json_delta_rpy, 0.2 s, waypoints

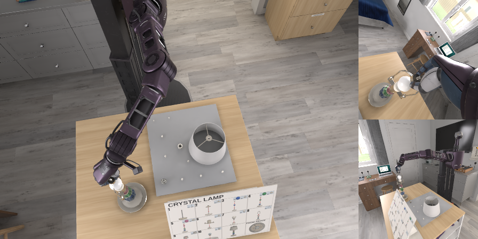R 52 -769 377, -1 1 -100, -74 -68 0, 9, tips 14 25 104, 13 54 105, 6 38 52, -9 36 47, -19 36 43. Base. Camera 324 -924 1248, -8 42 -91, 99 12 -3

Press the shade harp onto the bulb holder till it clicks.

{"arm": {"position": {"x": -1.0, "y": 0.1, "z": -5.0}, "rotation": {"roll": 0.2, "pitch": -0.1, "yaw": -0.1}, "grip": 0.00, "thumb": {"thumb_x": 2.0, "thumb_y": 25.5, "thumb_z": -10.7}, "index": {"index_x": 5.2, "index_y": -25.3, "index_z": -11.2}, "middle": {"middle_x": 0.0, "middle_y": 0.1, "middle_z": 0.0}, "ring": {"ring_x": -0.3, "ring_y": -0.6, "ring_z": -0.2}, "little": {"little_x": 0.4, "little_y": -0.5, "little_z": 0.4}}}
